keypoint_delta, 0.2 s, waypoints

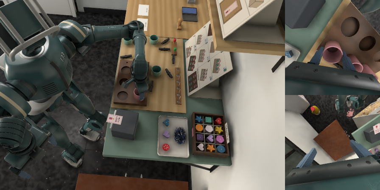R -299 715 208, 0 100 0, 48 0 88, 110. L 22 959 626, 1 100 0, -36 0 93, 55. Base. Camera 1031, 3 84 54, 100 -4 0

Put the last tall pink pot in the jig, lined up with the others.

R500500500 L499501500502500495498500507 B500500500
